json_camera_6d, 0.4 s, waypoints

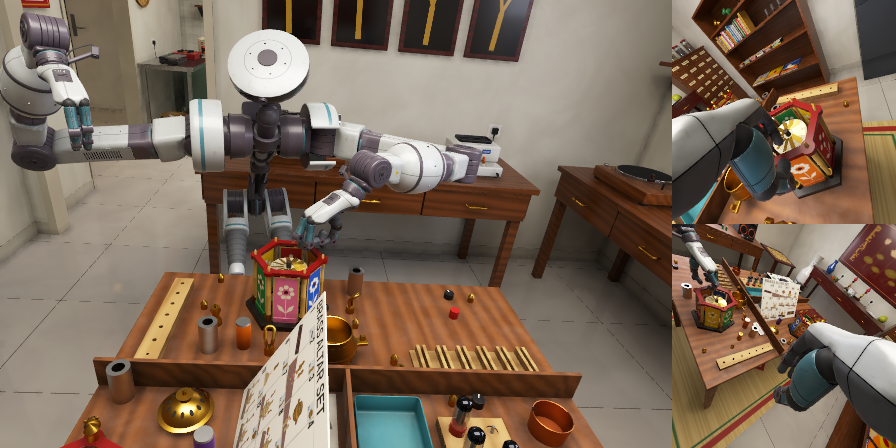R -607 -200 1015, -8 89 44, 58 40 -71, 24, tips 21 35 153, 30 80 155, 6 81 154. L -53 66 1111, -17 90 39, 78 -12 61, 14, tips 24 -34 133, 26 -83 135, 9 -54 92. Base. Camera 1475, 8 -89 -44
{"right": {"position": [-0.607, -0.200, 1.015], "rotation": [0.810, -0.200, 0.551, 0.581, 0.405, -0.706], "gripper": 0.024, "thumb": [0.021, 0.035, 0.153], "index": [0.030, 0.080, 0.155], "middle": [0.006, 0.081, 0.154]}, "left": {"position": [-0.053, 0.066, 1.111], "rotation": [-0.601, -0.409, 0.687, 0.782, -0.122, 0.611], "gripper": 0.014, "thumb": [0.024, -0.034, 0.133], "index": [0.026, -0.083, 0.135], "middle": [0.009, -0.054, 0.092]}, "base": [0.000, 0.000, 0.000]}

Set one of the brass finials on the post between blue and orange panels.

{"right": {"position": [-0.607, -0.200, 1.015], "rotation": [0.810, -0.200, 0.551, 0.581, 0.404, -0.707], "gripper": 0.024, "thumb": [0.022, 0.035, 0.153], "index": [0.030, 0.080, 0.154], "middle": [0.006, 0.081, 0.154]}, "left": {"position": [-0.049, 0.018, 1.087], "rotation": [-0.600, -0.414, 0.684, 0.780, -0.116, 0.614], "gripper": 0.014, "thumb": [0.024, -0.035, 0.133], "index": [0.026, -0.083, 0.135], "middle": [0.009, -0.054, 0.093]}, "base": [0.000, 0.000, 0.000]}
